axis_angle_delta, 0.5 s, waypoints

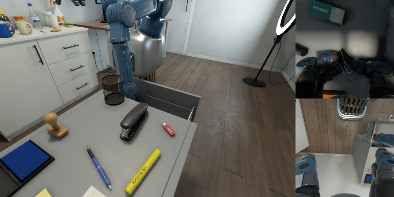R 411 -91 568, 0 0 -100, 0 100 0, 115, tips 0 -72 116, 15 70 117, -15 70 117. L 481 243 14, 24 12 -96, 7 -99 -11, 18, tips 0 20 105, 15 -20 107, -15 -21 108. Camera 879 565 569, -72 -38 -58, -48 88 3

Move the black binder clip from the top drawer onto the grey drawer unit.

right position: 0.0 0.0 0.0
left position: -1.2 0.8 0.0; rotation: 0.05 -0.09 -0.99 0.5; gripper: 1.1; thumb: 0.0 -0.4 -0.1; index: -0.1 0.3 0.0; middle: 0.0 0.5 -0.1
